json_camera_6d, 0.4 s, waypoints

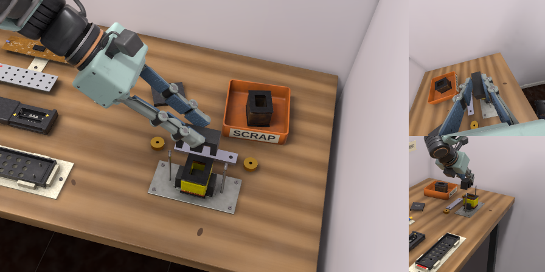R -18 -15 749, 73 55 41, -23 76 -60, 26. Camera 727, 6 -61 -79
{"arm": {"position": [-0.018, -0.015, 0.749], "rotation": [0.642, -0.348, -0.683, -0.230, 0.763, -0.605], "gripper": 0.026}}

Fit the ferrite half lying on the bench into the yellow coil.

{"arm": {"position": [-0.020, 0.019, 0.764], "rotation": [0.643, -0.349, -0.682, -0.236, 0.757, -0.609], "gripper": 0.010}}
